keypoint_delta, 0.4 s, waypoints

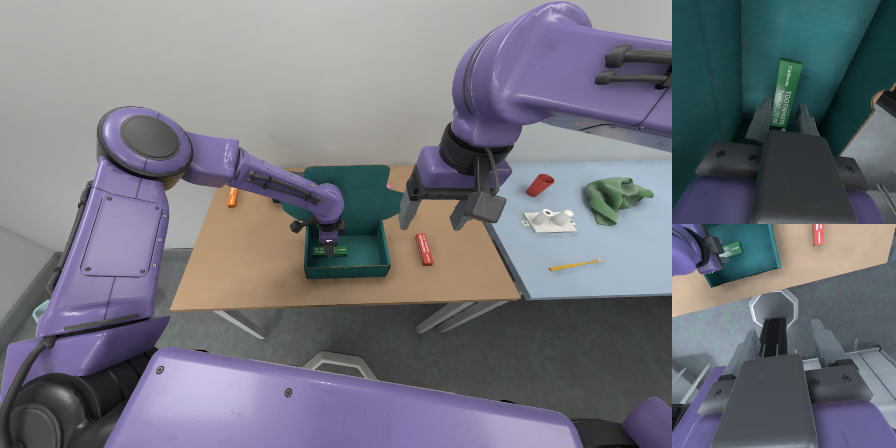R 154 291 218, 0 100 0, 100 0 -1, 75. L -21 616 358, 0 100 0, 4 0 -100, 36. Base. Camera 674, 0 81 58, 100 0 0

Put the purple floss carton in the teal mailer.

R507552531501500481497500520 L422432474500500500500500500
